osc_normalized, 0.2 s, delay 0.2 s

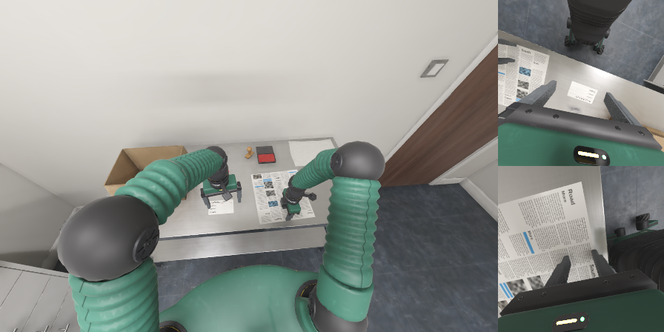R 422 -280 820, 0 0 -100, -100 9 0, 50. L 451 6 1002, 0 0 -100, 0 100 0, 110. Base. Camera 108 -19 1638, 61 -14 -78, -22 -98 0

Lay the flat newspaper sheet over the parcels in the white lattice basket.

[0.000, 0.001, -0.029, 0.000, 0.000, 0.000, 0.09, 0.000, 0.000, 0.000, 0.000, 0.000, 0.000, -1.00, 0.000, 0.000, 0.000]
